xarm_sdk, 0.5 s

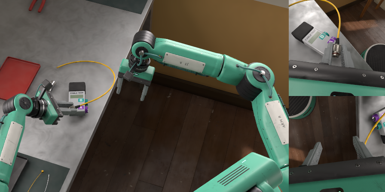R 636 78 119, -15 23 -96, 54 83 12, 74. L 664 285 82, 15 -78 -61, -98 -18 -2, 19. Camera -179 367 1345, 53 -22 -82, -33 -94 4
right.set_servo_cartesian([636.0, 78.0, 119.1, 173.0, -14.4, 148.7])
right.set_gripper_position(574)
left.set_servo_cartesian([664.4, 284.8, 81.5, -178.5, -52.5, -80.9])
left.set_gripper_position(150)

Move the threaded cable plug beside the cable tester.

right.set_servo_cartesian([626.2, 208.7, 102.9, 174.1, -31.1, 115.5])
right.set_gripper_position(389)
left.set_servo_cartesian([622.6, 308.0, 45.3, -179.0, -52.7, -85.7])
left.set_gripper_position(0)
